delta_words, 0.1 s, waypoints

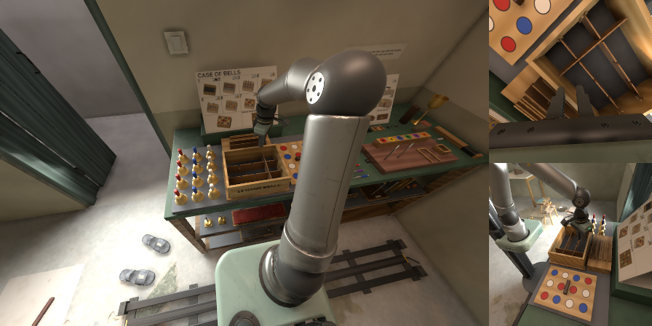R 81 521 546, 0 100 0, -43 0 -90, 18. Camera 703, 0 77 63, 100 0 0

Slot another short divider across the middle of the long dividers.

R left 10 away 21 ccw 9
